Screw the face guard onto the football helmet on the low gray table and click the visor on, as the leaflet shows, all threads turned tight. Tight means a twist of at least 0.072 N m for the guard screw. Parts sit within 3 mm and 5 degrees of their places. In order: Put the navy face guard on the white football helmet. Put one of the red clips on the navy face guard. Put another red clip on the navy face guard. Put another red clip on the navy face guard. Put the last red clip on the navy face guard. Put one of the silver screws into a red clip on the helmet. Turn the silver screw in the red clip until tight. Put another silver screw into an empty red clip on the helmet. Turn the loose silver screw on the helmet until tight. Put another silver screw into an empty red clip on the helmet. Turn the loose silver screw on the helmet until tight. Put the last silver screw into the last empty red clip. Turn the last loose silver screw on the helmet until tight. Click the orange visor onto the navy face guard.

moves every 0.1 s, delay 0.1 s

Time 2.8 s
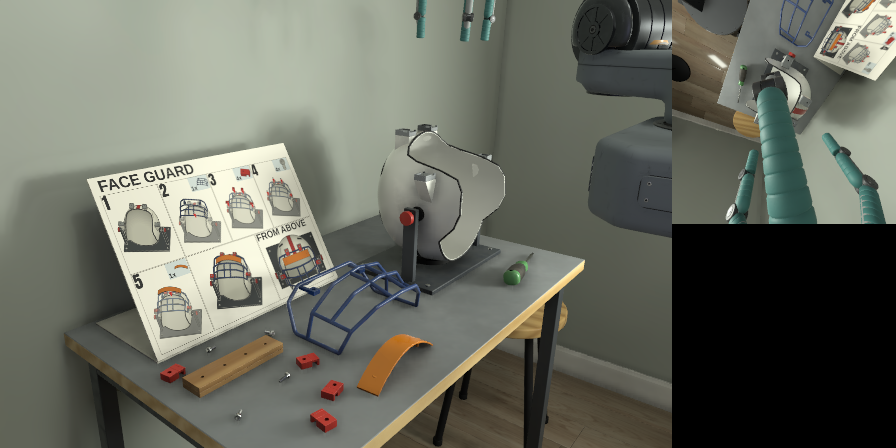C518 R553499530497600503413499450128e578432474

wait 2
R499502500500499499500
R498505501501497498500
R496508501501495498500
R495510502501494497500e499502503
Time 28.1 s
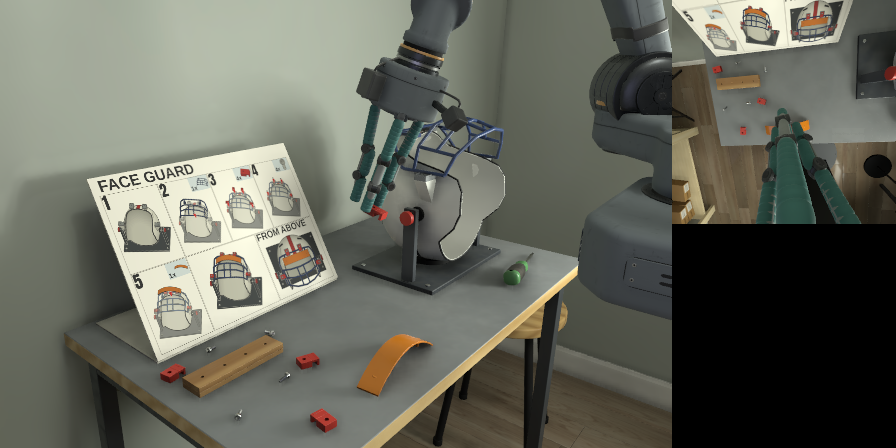C518 R511554461470595508488488599024e580447451

R523490557516459490500
R523493553512462488500
R522495552508464487500
R522497553505465486500
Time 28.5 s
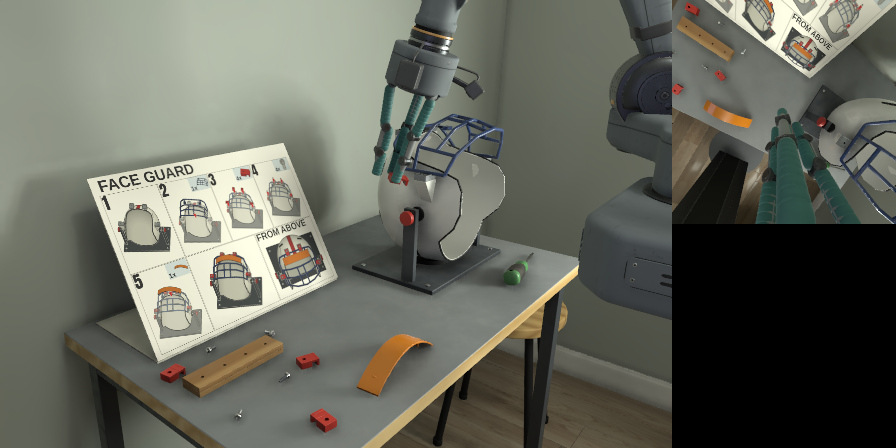C518 R521549484479597512432477569024e583448458

R522499551503467487500
R520503547502471490500
R516505537501477494500
R509504521501487497500
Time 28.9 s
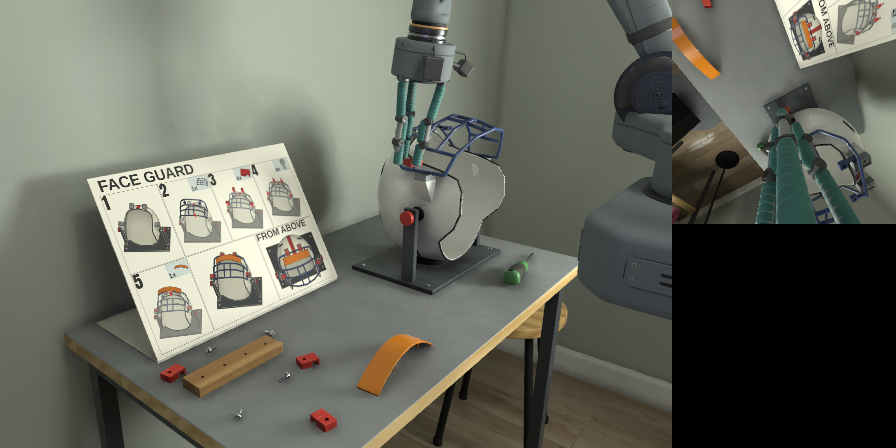C518 R530549505491599507405489530024e580453469

R503502508501495499500
hold
R500500500
hold
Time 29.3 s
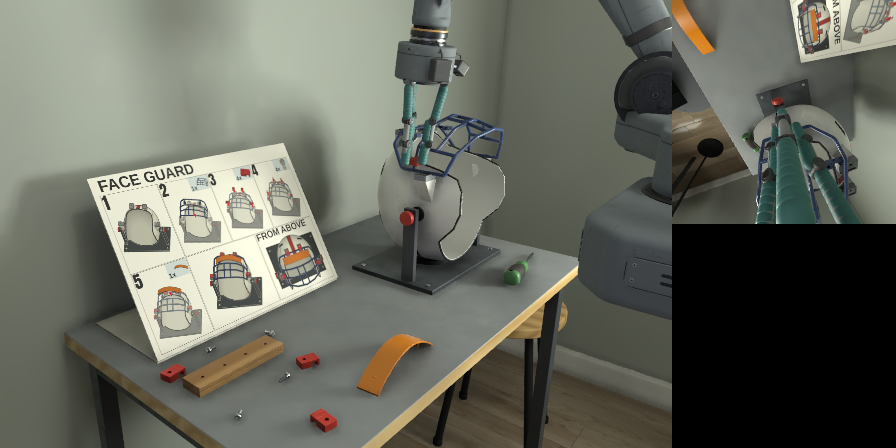C518 R532550509492599507403491522024e580453470

hold
hold
R501500500
R504501501
R509503502
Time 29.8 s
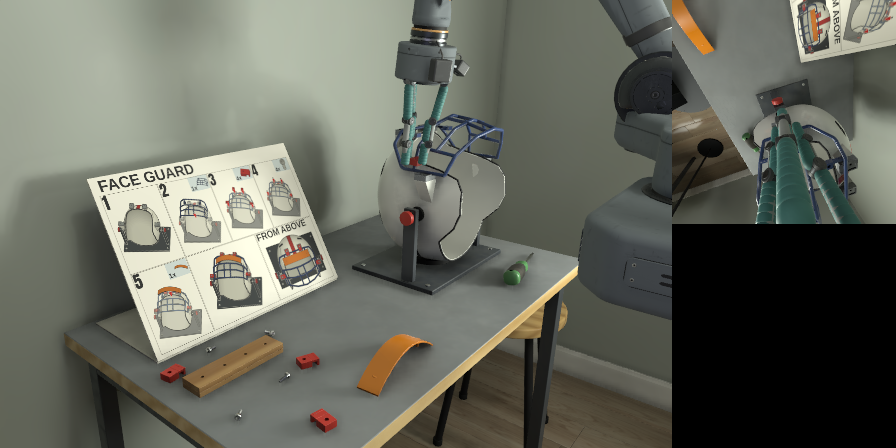C518 R532550509492599507403491523024e580453470

R511504502
R509505501
R505507501
R501506501
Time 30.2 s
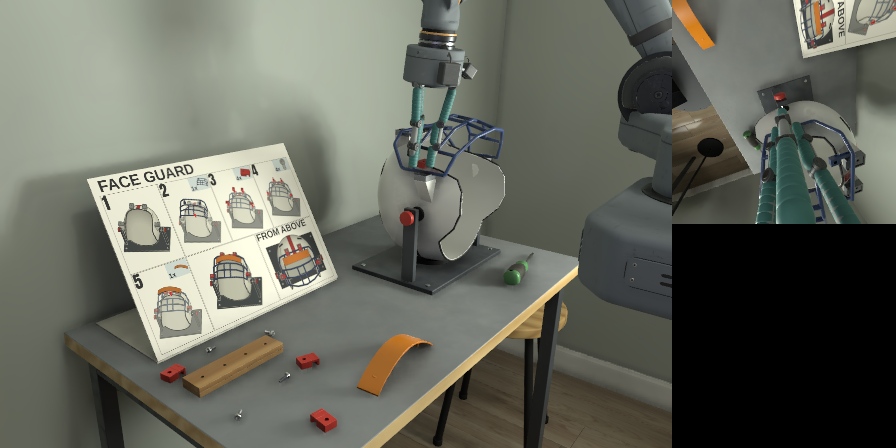C518 R536552509492599507403491523024e582453471

R500503500
hold
hold
hold
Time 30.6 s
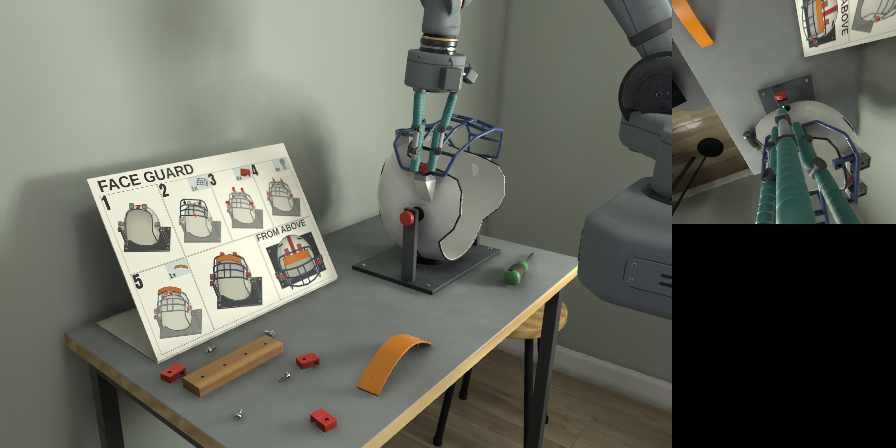C518 R536553510492599507403491523024e582453471

hold
R500501500
R500503500
R500504500
R500505500
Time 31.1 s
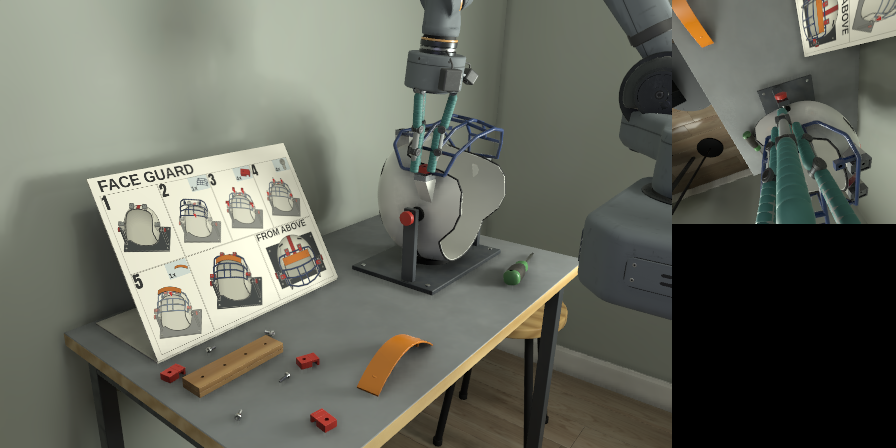C518 R536554510492599507403491522024e582454471

R501505500
R501505500
R500500500
hold
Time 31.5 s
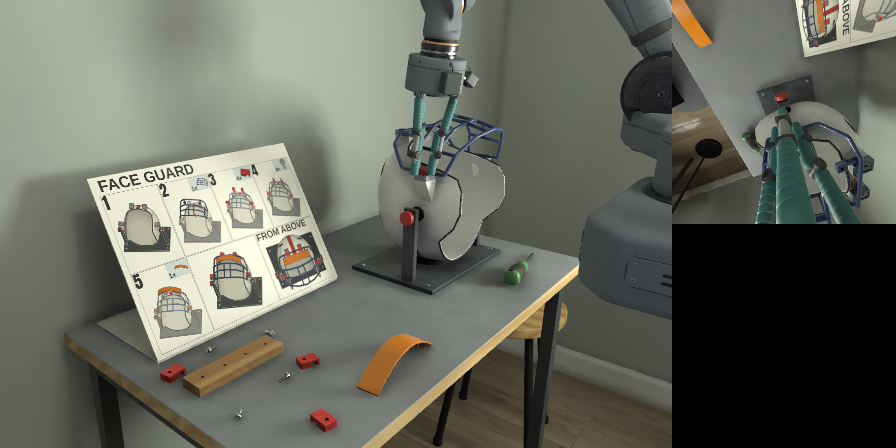C518 R536555509492599507403491522024e582454471

hold
hold
hold
hold
R501500499
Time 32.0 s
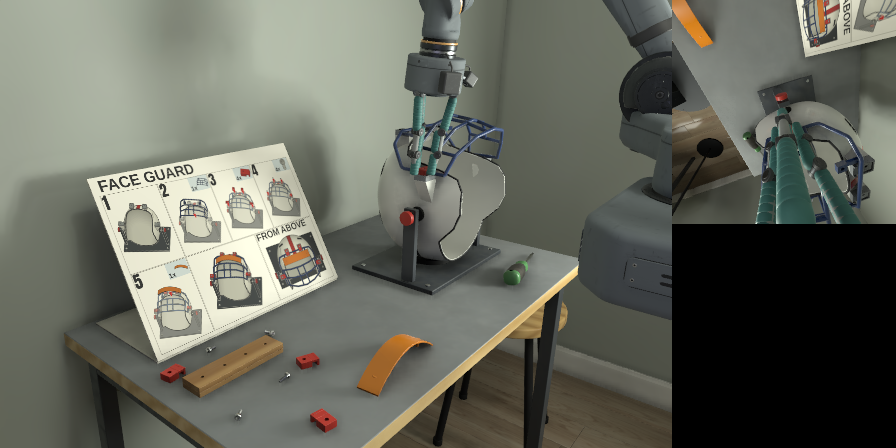C518 R536555510492599507403491523024e581454471

R501500498
R500500498
R499500498
R499501497
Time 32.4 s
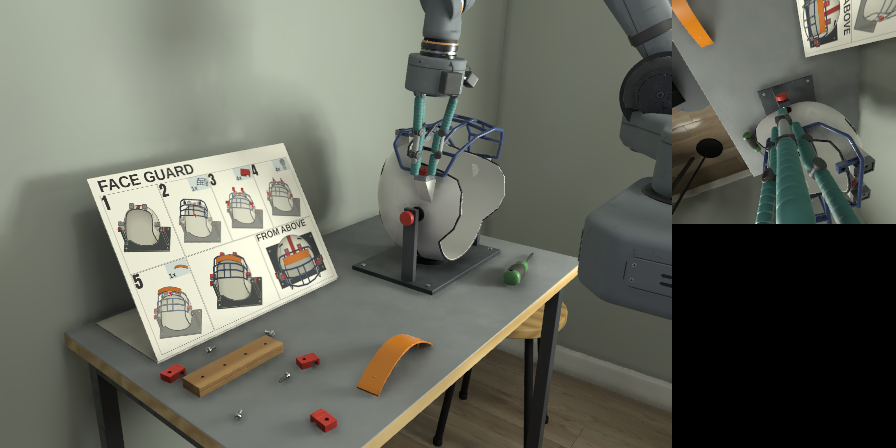C518 R536555509492599507403491522024e582454471

R499500497
R499500497
hold
hold
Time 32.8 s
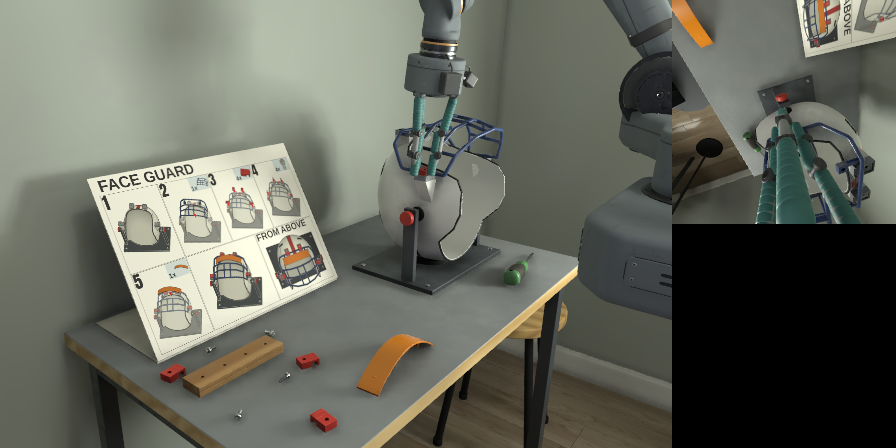C518 R536555509492599508403491522024e582454471

R500500499500500500500
hold
hold
hold
R500500500500500500500
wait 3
R500500500500500500510
R500500500500500500508
hold
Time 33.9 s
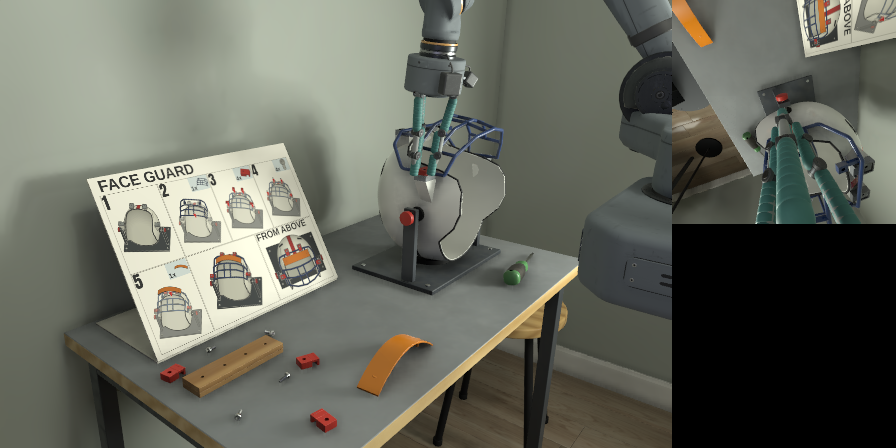C518 R536555509492599508403491522032e582454471

hold
R500499500
R500497498499500500500
R499495497
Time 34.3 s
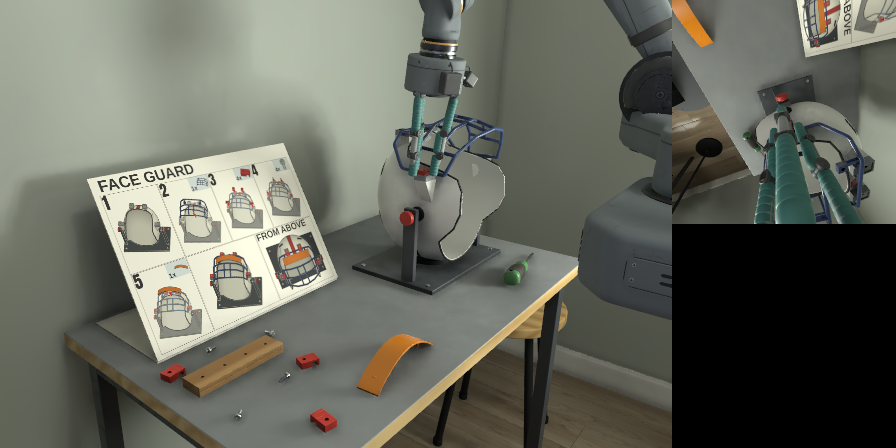C518 R536555508492599507403491522032e582453471

R499496499
R499495499
R498491496500501501500
R494487489
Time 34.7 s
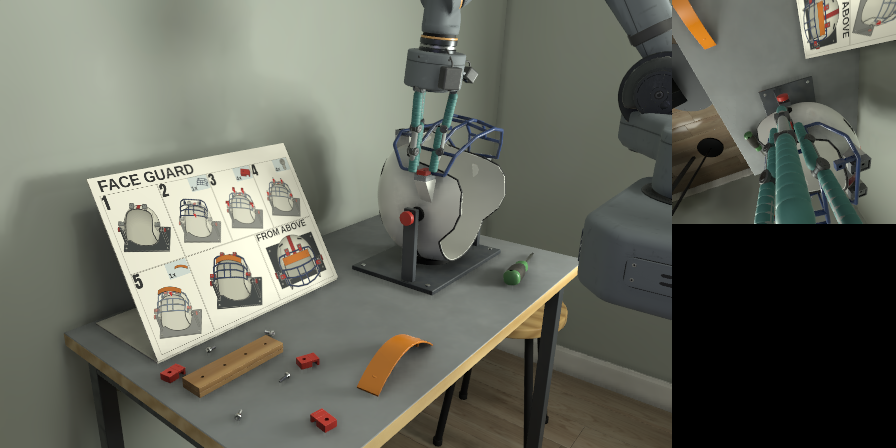C518 R536552507492599507403490523032e583452469

R483489476501502504500
R473494464502503507508
R465501455503504510500
R461507451503505511500
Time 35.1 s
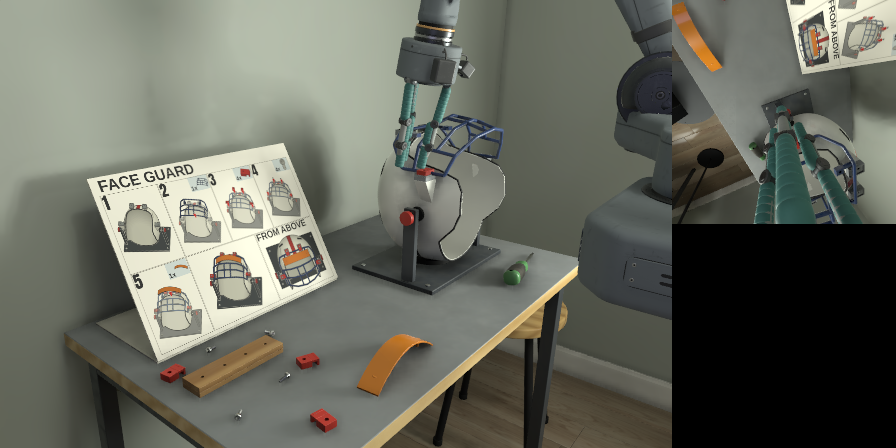C518 R525549493482598511406480526037e583449461

R460510450501505510500
R460512449498505509500
R461515449495505507500
R462518451494505504500
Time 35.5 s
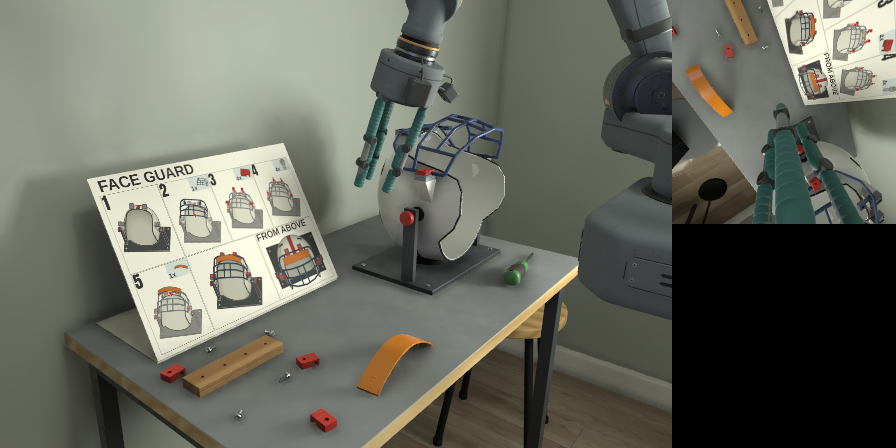C518 R506556469470595511412468535040e575449453

R463523452493505502500
R465528454492505501500
R469535458491504499500
R473542462491504497500
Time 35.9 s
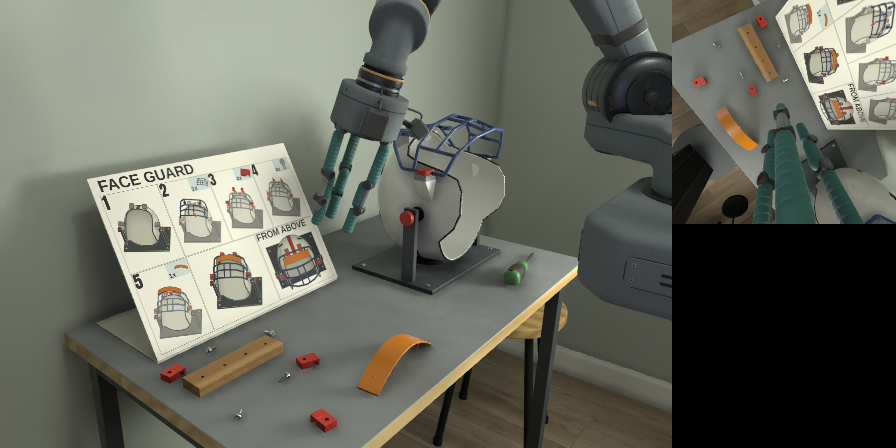C518 R493567452471596503414472543040e556455448

R478549469490504494500e455537496
R483553476490504493500e459542500
R490549486491503496500e467538504
R494541492493502498500e476531505
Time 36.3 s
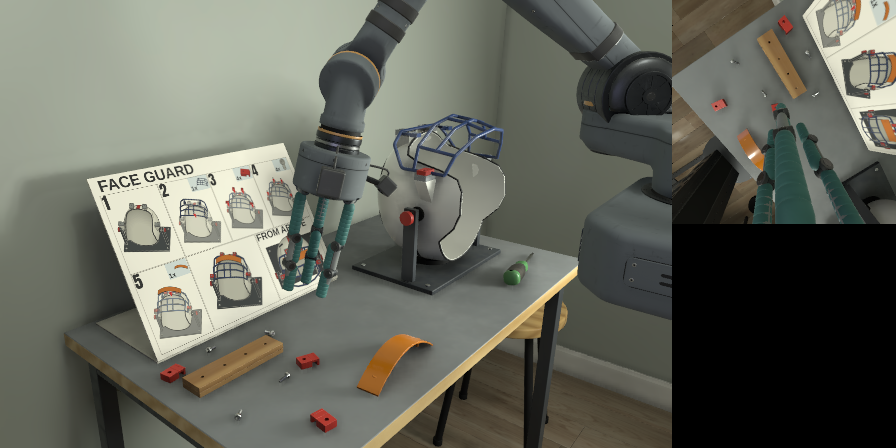C518 R485591440480598491415488552040e537471447

R498525498e489522505
R499511500
hold
hold
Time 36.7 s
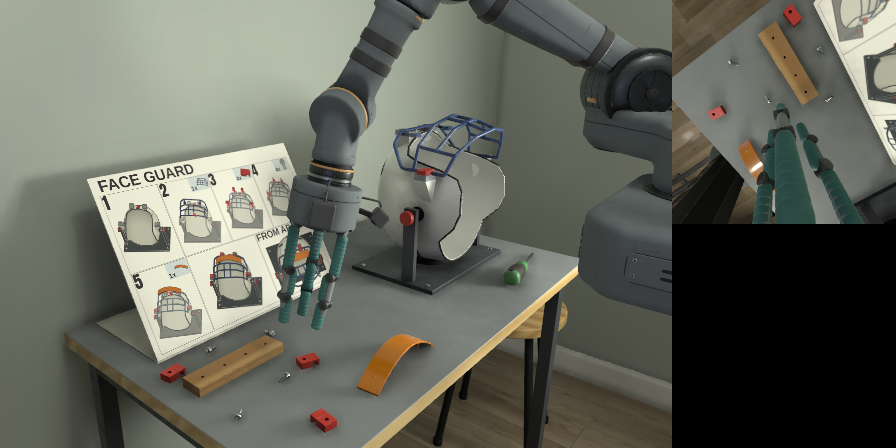C518 R484595440480597489415489552040e534477448

hold
hold
R500501501e499501500
R500506500e500506500
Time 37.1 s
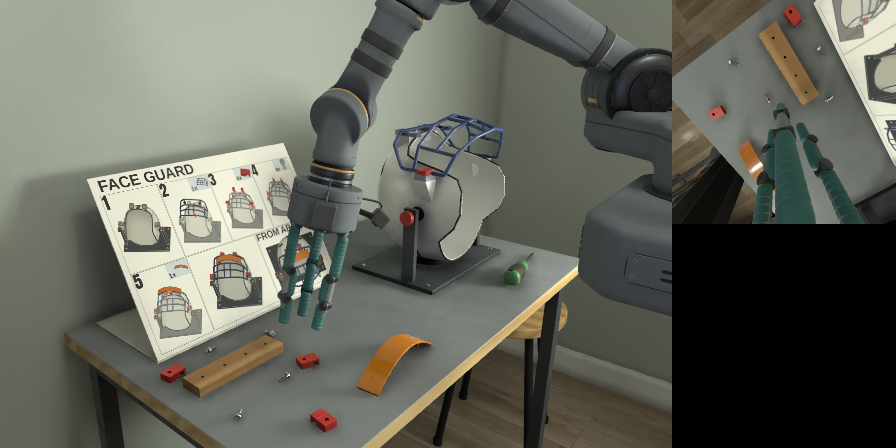C518 R484596440480597489416489552040e534477448

R500513499500500499500e501514500
R500516501e498515500
R501515500e500515500
R500508500e502508500
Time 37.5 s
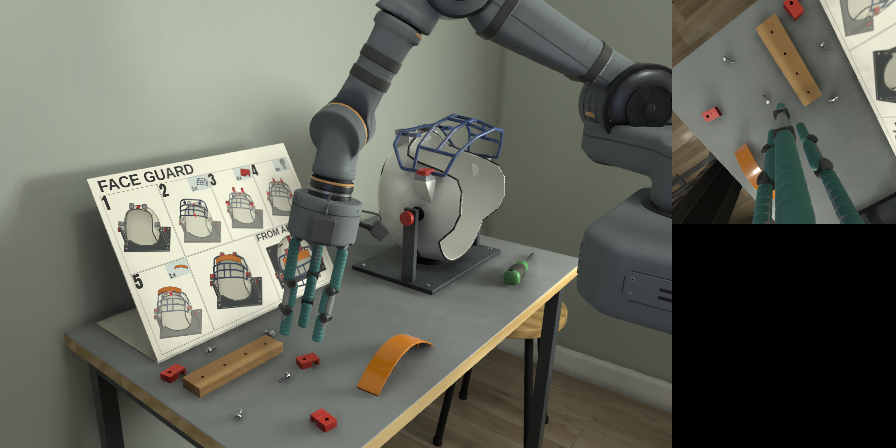C518 R484602440481597489415489552040e534483448

hold
R500499500
hold
hold
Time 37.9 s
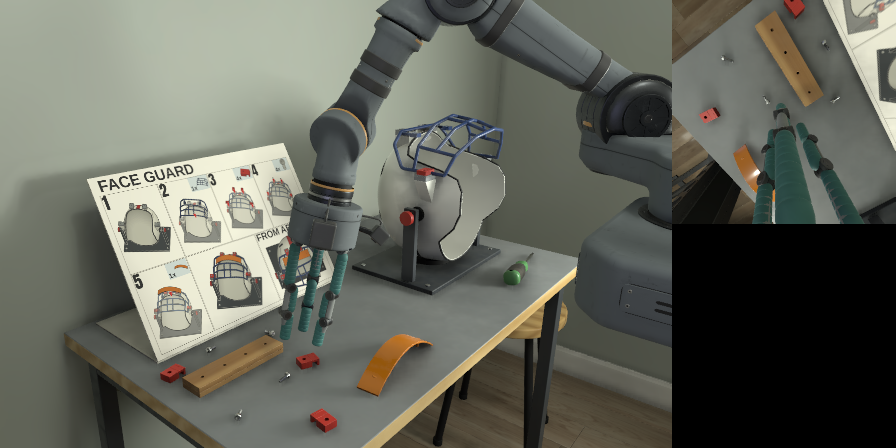C518 R484602440481597489415489552040e534484448

hold
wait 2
R499503499500500500494
R499506498
R498512495500499500500
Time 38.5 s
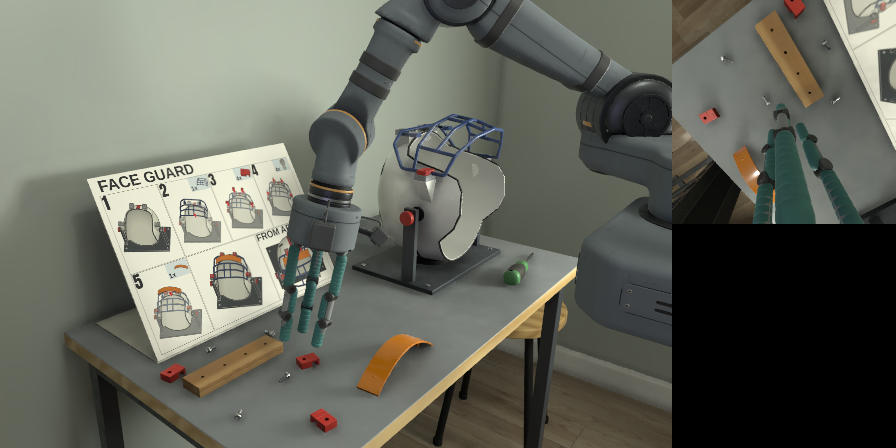C518 R484603439481597489415489552034e534485448

R497517493
R497517495
R497515497
R498509499
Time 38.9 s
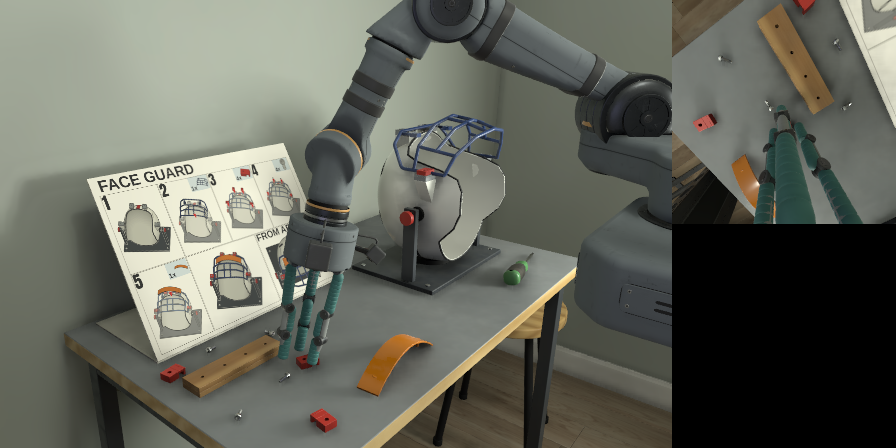C518 R482611437481597489415489552034e530490446

R499504499
hold
hold
hold
R500500500500500500486
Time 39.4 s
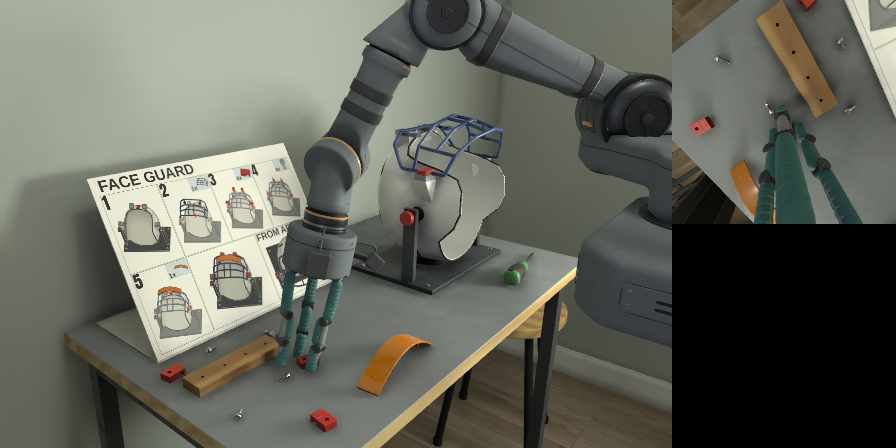C518 R482611437481597489415489552034e530491446

hold
hold
hold
hold
